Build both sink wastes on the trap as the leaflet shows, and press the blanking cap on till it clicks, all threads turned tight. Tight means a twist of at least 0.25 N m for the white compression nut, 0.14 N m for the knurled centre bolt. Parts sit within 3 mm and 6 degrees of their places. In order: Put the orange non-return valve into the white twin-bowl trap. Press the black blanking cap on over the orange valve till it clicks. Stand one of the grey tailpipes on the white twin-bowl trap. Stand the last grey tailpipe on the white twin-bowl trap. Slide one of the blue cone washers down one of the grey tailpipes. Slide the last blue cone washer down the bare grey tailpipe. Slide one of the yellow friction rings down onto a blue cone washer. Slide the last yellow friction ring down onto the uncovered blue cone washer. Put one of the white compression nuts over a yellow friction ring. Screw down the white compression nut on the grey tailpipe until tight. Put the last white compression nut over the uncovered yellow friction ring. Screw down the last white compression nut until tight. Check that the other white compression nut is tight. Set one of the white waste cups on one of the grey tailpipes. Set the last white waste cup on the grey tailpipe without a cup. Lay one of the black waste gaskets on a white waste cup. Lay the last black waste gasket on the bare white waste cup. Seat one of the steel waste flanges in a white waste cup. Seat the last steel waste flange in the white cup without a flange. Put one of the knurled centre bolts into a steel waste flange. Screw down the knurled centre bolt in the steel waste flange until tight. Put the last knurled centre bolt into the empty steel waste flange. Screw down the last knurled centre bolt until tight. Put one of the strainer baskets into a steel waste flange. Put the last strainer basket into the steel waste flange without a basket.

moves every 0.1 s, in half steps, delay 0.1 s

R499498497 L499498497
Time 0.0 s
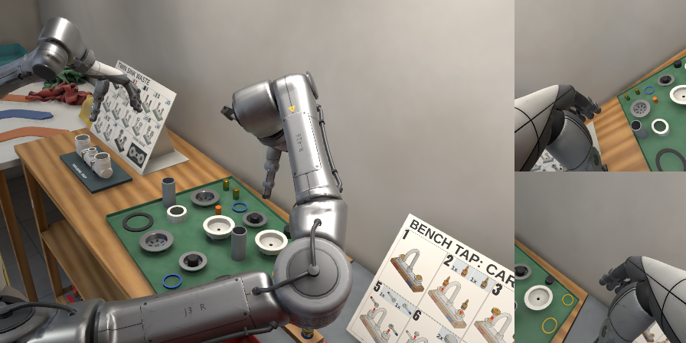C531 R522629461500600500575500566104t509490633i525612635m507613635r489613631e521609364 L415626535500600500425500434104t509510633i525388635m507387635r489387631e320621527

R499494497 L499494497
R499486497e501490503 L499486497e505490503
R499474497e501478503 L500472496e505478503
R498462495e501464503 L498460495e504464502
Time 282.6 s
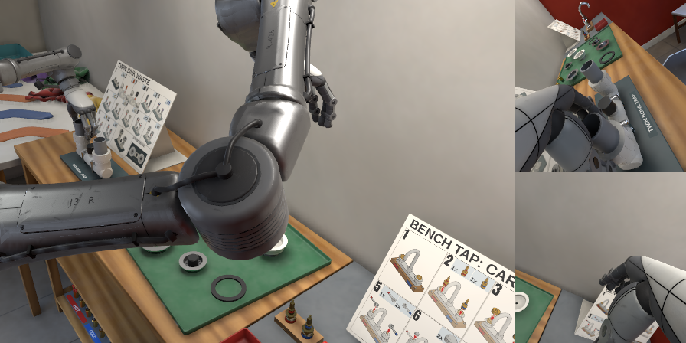C531 R520587444500600500589500545104t509490633i525612635m507613635r489613631e496566350 L362681613503600501424502565054t513485634i526413636m506418635r489453560e320614551

Li500498500r500501506
Lr500501506
Lr500501505
Lr500502504
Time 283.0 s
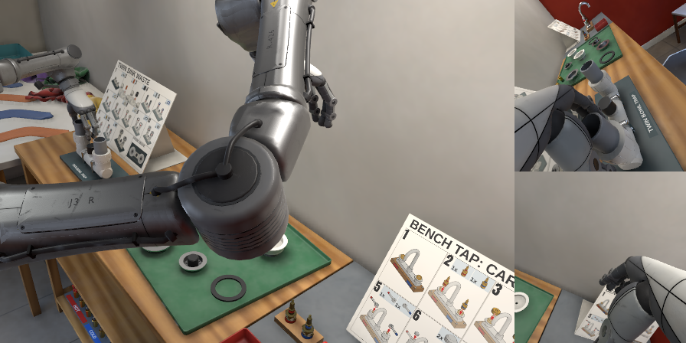C531 R520587444500600500589500545104t509490633i525612635m507613635r489613631e496566350 L362681613502600501424501565065t512490634i526409636m506409635r489455568e320614551

hold
hold
L500496496501502503500
L500496496500504504500e521514503
L500496496500502504500e523530499
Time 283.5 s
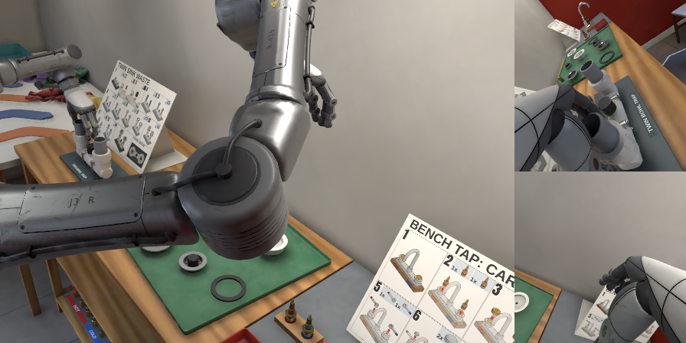C531 R520587444500600500589500545104t509490633i525612635m507613635r489613631e496566350 L362681613502600501424501565065t512490634i526409636m506409635r489457571e320613551

L500498496e523538496
Le520532497
hold
hold
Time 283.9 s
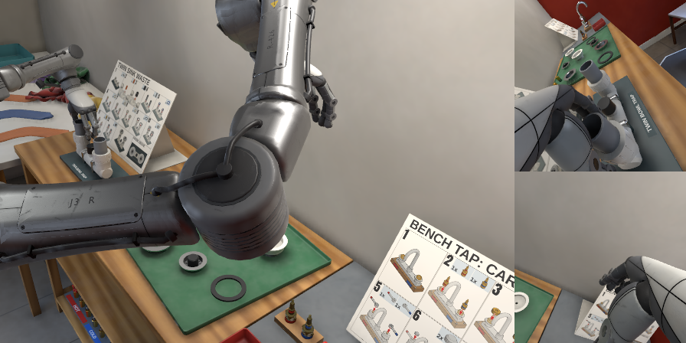C531 R520587444500600500589500545104t509490633i525612635m507613635r489613631e496566350 L363681613500600500424500566065t512490634i526409636m506409635r489457571e323620550

hold
L490486492500500500500
L485472490
L487454491
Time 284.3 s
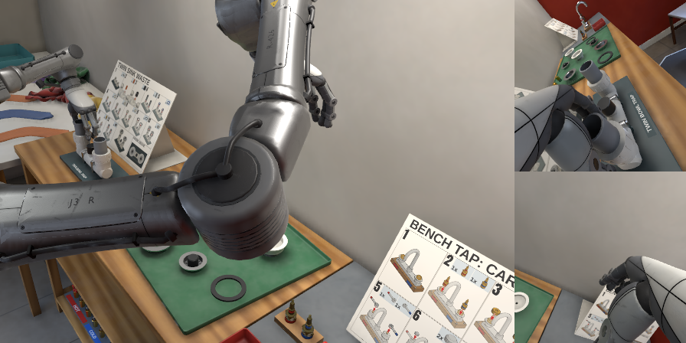C531 R520587444500600500589500545104t509490633i525612635m507613635r489613631e496566350 L362681613500600500424500566065t512490634i526409636m506409635r489457571e322620550

L497438494
L513424489
L532418483t500501500i500498499m500498500
L558430470498498499500t499505500i500495499m500495500
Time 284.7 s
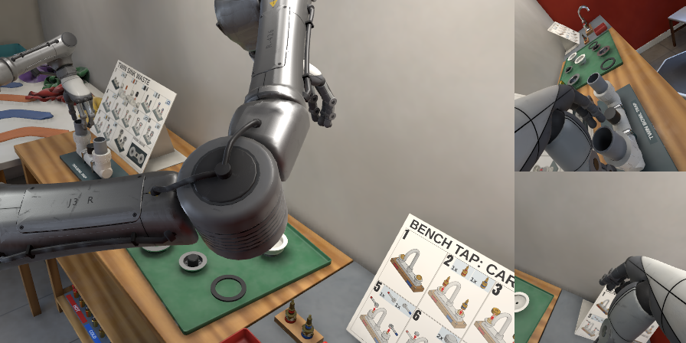C531 R520586444500600500589500545104t509490633i525612635m507613635r489613631e496566350 L362669612500600501424499565065t512490634i526409636m506409635r489457571e317615550

L578448461t499508500i500491500m500491500
L590466451498496499500t498510500i500489500m500489500
L592472448t498511500i500490500m500489500
L592476445498496499500i500493500
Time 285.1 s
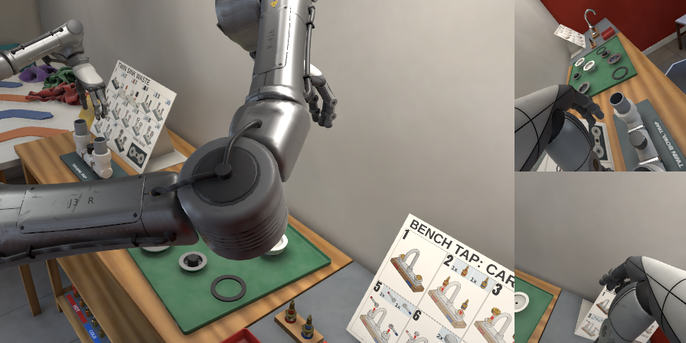C531 R520587444500600500589500545104t509490633i525612635m507613635r489613631e496566350 L377657605499600500423499564081t511497634i526400635m507400635r489457571e316614550

L591474443499496497500
L588476439
L586474438499496497500
L586474435
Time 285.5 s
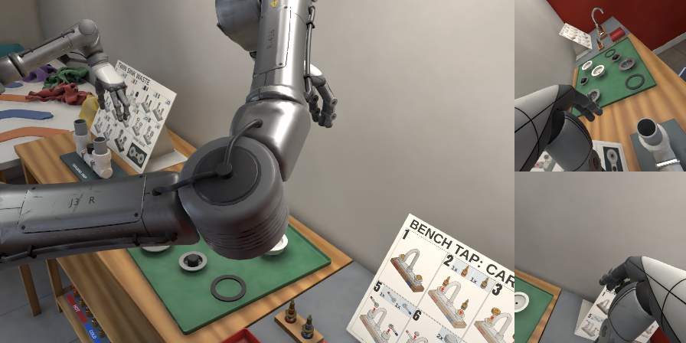C531 R520587444500600500589500545104t509490633i525612635m507613635r489613631e496566350 L396653594499600500422499562096t509505634i526393635m507393635r489457571e320617550

L587474433499496497500
L585476432499496497500
L583480432499496497500
L584490430499496497500
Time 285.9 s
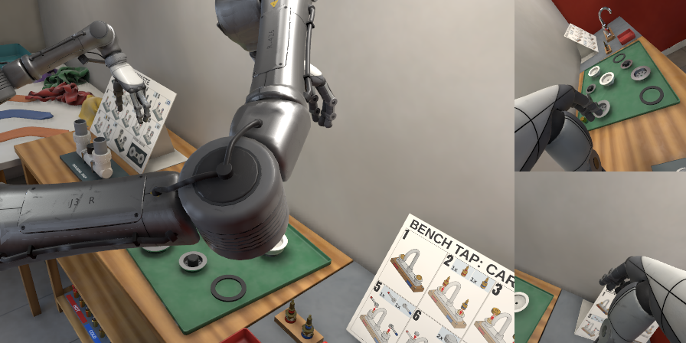C531 R520587444500600500589500545104t509490633i525612635m507613635r489613631e496566350 L414648581499600500420499560096t509505634i526393635m507393635r489457571e327619551

L582502429
L581518428499496497500
L578530429
L575538429499496497500
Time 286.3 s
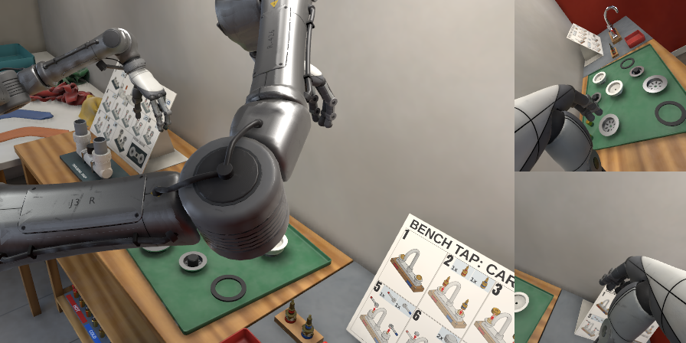C531 R520587444500600500589500545104t509490633i525612635m507613635r489613631e496566350 L431648567499600500419500558096t509505634i526393635m507393635r489457571e336624551

L573542428
L572544427501498498500
L570544427501496498500
L570542427
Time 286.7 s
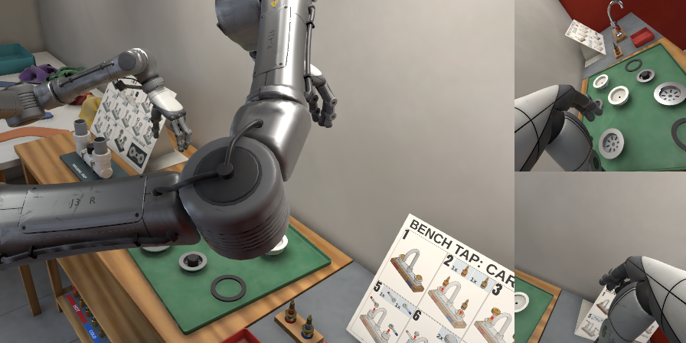C531 R520587444500600500589500545104t509490633i525612635m507613635r489613631e496566350 L447657553499600499417500556096t509505634i526393635m507393635r489457571e347631549

L569544424501496498500
L567544423
L566544422499496497500
L564542421
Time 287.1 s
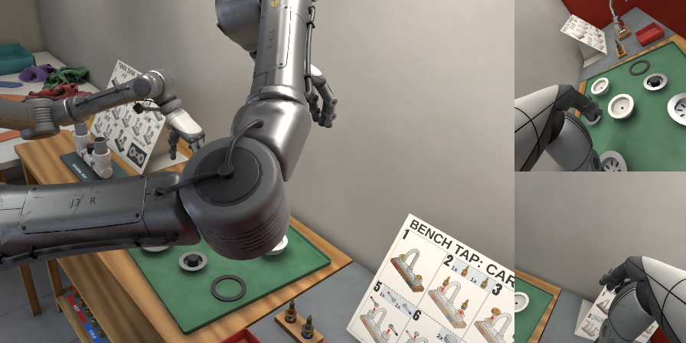C531 R520587444500600500589500545104t509490633i525612635m507613635r489613631e496566350 L461666537499600499416500554096t509505634i526393635m507393635r489457571e358639544

L560542419501498498500e558542457
L557542422501496498500
L551540423
L544536433502498496500
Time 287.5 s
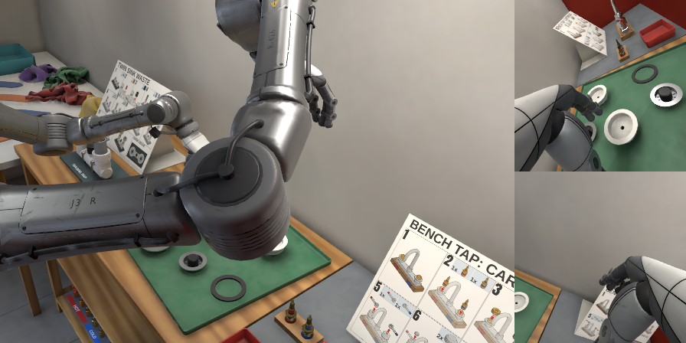C531 R520587444500600500589500545104t509490633i525612635m507613635r489613631e496566350 L474675521500600499415500552096t509505634i526393635m507393635r489457571e369647536

L535534444
L519530465
L508526481
hold
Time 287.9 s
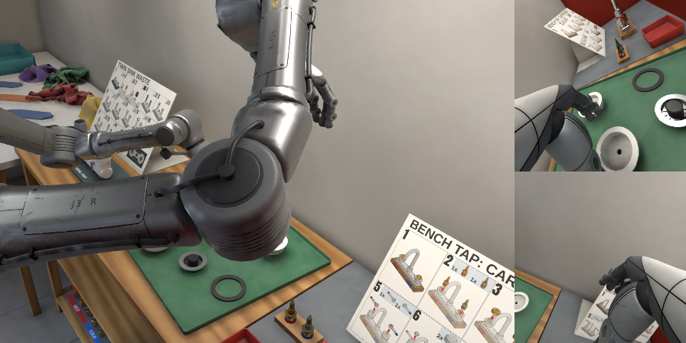C531 R520587444500600500589500545104t509490633i525612635m507613635r489613631e496566350 L482683510501600499414501551096t509505634i526393635m507393635r489457571e376652529

L498504499
hold
L498500499
hold
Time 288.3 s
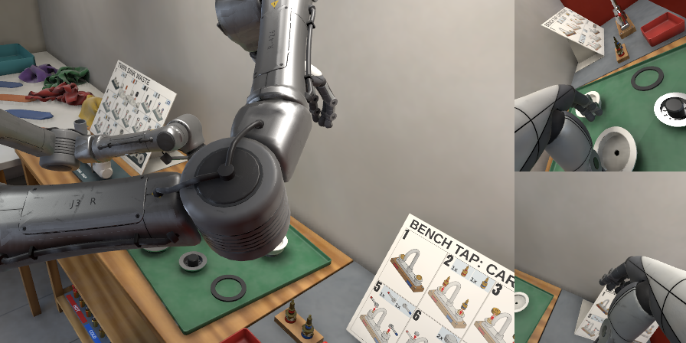C531 R520587444500600500589500545104t509490633i525612635m507613635r489613631e496566350 L482685510501600499414501551096t509505634i526393635m507393635r489457571e376653528

hold
hold
L497498501
hold
hold
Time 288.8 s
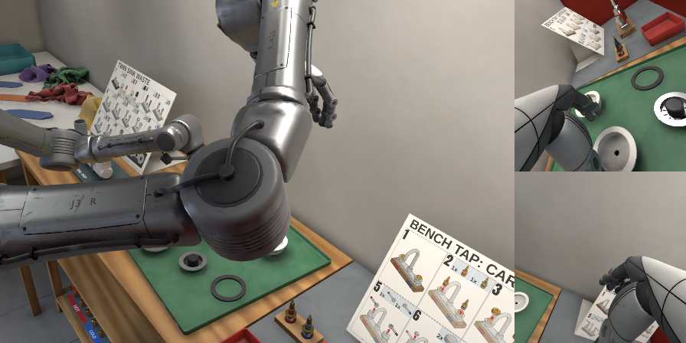C531 R520587444500600500589500545104t509490633i525612635m507613635r489613631e496566350 L482685510501600499414501551096t509505634i526393635m507393635r489457571e376653528

hold
L502510501
L506522501
L508532502
L505536503
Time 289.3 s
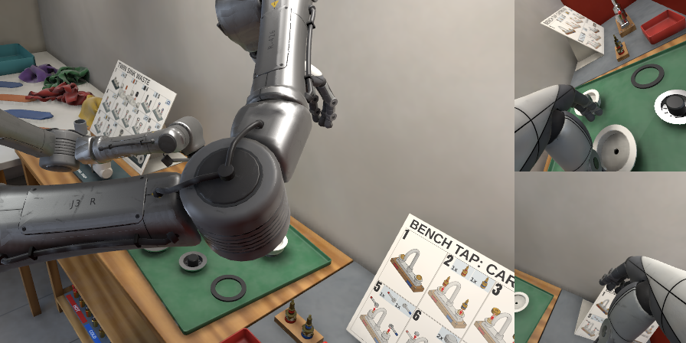C531 R520587444500600500589500545104t509490633i525612635m507613635r489613631e496566350 L483687510501600499414501551096t509505634i526393635m507393635r489457571e376653528

L502536501500498500500
L500532500
L498524499
L498514499
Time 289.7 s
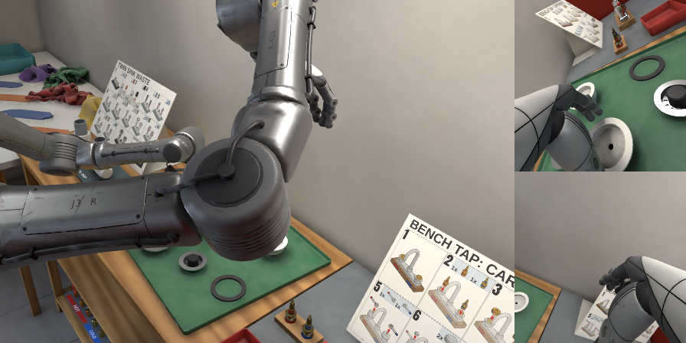C531 R520587444500600500589500545104t509490633i525612635m507613635r489613631e496566350 L484695511501600499414501551096t509505634i526393635m507393635r489457571e376655526

L498506499
hold
hold
Lt500499500i500502500m500502500
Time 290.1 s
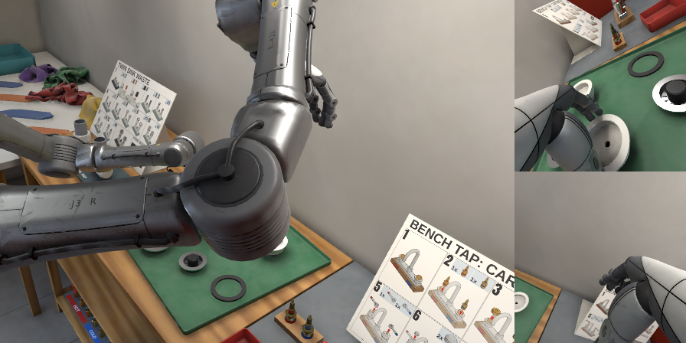C531 R520587444500600500589500545104t509490633i525612635m507613635r489613631e496566350 L484697511501600499414501551096t509505634i526393635m507393635r489457571e376656525

Lt501495500i500505500m500505500
Lm500505500
Lt501496500i500505500m500505500
Lt501496500i500505500m500505500
Lt501495500i500505500m500505500
Lt500501500i500505500m501500500
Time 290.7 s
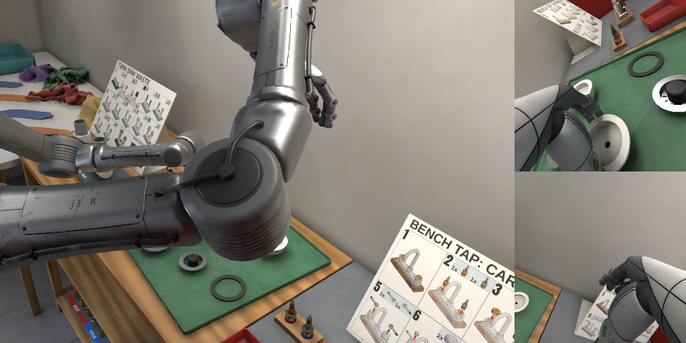C531 R520587444500600500589500545104t509490633i525612635m507613635r489613631e496566350 L484697511501600499414501551082t510499634i526401635m506400635r489457571e376656525

Lt500498500i500501500m500501500
Lt500492501i499502500m500503500r500499499
Lt501488501i499502500m500505500r500500497
Lt500490501
Lt500491501i500505501r500500497
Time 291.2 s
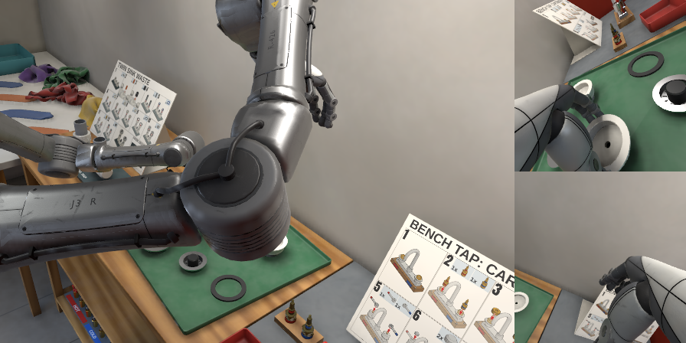C531 R520587444500600500589500545104t509490633i525612635m507613635r489613631e496566350 L484697511501600499414501551081t511498634i526402635m507401635r489456570e376656525

Lt500491501r500500497
Lt500491500m500505500r500500497
Lt500491500r500499497
L498496499t500491500r500499497
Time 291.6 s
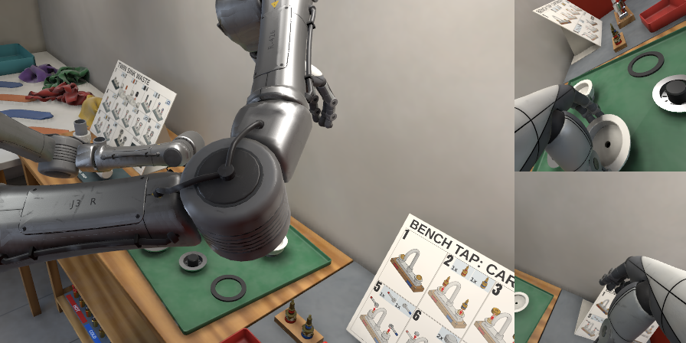C531 R520587444500600500589500545104t509490633i525612635m507613635r489613631e496566350 L484697511501600499414501551080t511498634i526402636m507401635r489457566e376656525

L498486499t500491501r500499497
L497472501t500491501i499504500r500499497
L492454507500496500500t500491501
L485442519500492500500t500491500r500499498
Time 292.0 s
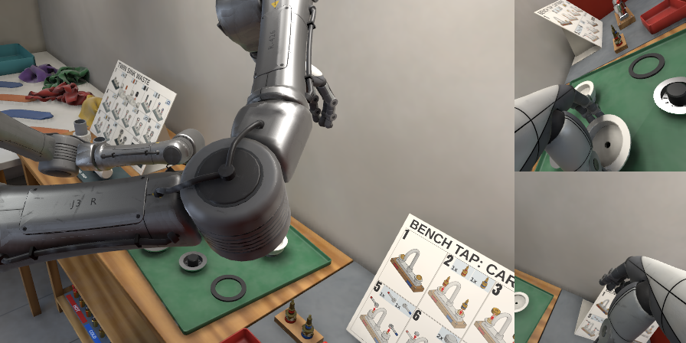C531 R520587444500600500589500545104t509490633i525612635m507613635r489613631e496566350 L484695511501600499414501551080t511498634i526402636m507401635r489455562e376655526

L471434541500484500500t500491500r500498499
L457432558500476500500t500491500
L445436570500470500500t500491500
L440442577500468500500t500491501e450488525
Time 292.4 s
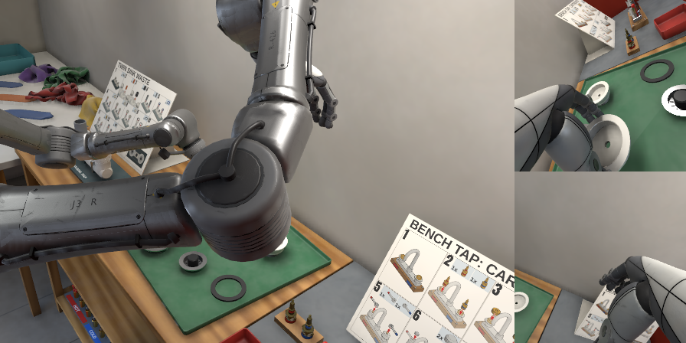C531 R520587444500600500589500545104t509490633i525612635m507613635r489613631e496566350 L479682519501600500409501541080t511498634i526402636m507401635r489453560e371652531

L437444577499468502500t500491501
L436444575499466502500t500491501
L435444574501466503500t500491500
L433444573502466501500t500491500
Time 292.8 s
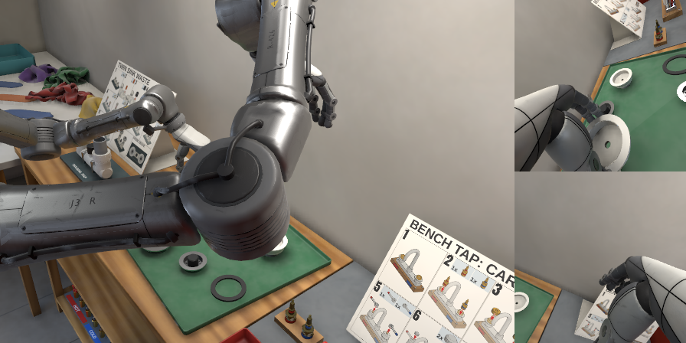C531 R520587444500600500589500545104t509490633i525612635m507613635r489613631e496566350 L466670535502600499402502518080t511498634i526402636m507401635r489453560e358649537

L430442569500466500500t499491500
L429442568500464500500t499491501
L428442565501464503500t499491501e457478515
L428442565501464503500t499491501e460478515
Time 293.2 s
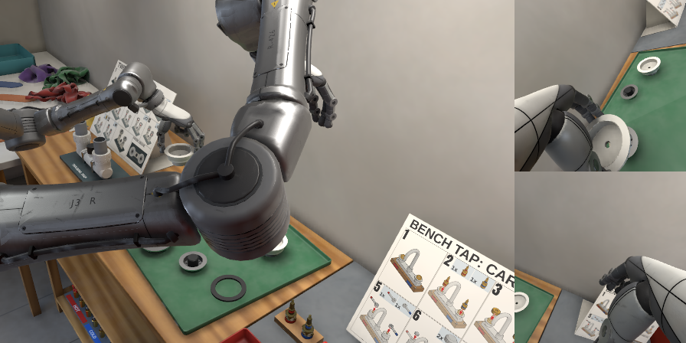C531 R520587444500600500589500545104t509490633i525612635m507613635r489613631e496566350 L452659550502600500400502492080t511498634i526402636m507401635r489453560e346644541

L426442564499466502500t499490500e460474515
L426444564499466502500t499490500
L423450565502464501500t499491500
L422462564502462501500t499491500
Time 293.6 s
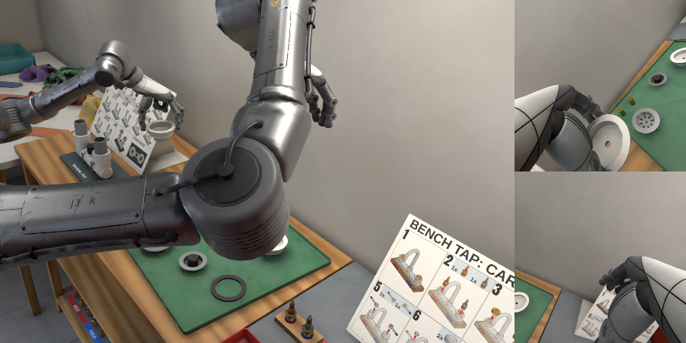C531 R520587444500600500589500545104t509490633i525612635m507613635r489613631e496566350 L436647564502600500405501467080t511498634i526402636m507401635r489453560e336639544

L418480562501462503500t499491500
L418496562499462502500t499491500
L418508562500462500500t499491501
L416514561502464501500t499491501
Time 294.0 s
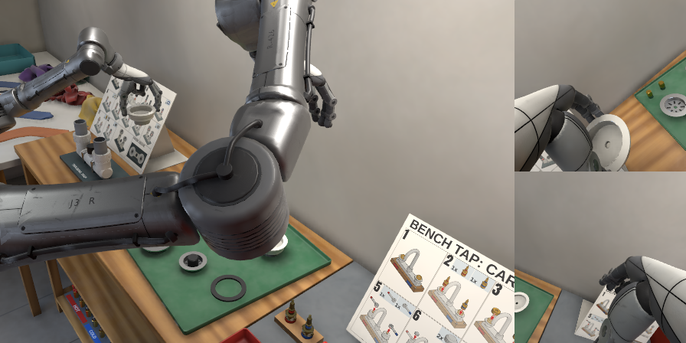C531 R520586444500600500589500545104t509490633i525612635m507613635r489613631e496566350 L420642578502600500418501443080t511498634i526402636m507401635r489453560e324637543

L413516559501464503500t499491501
L408518559501462503500t499491500i500504500
L407518558501462503500t499491500
L406518556501462503500t499491500
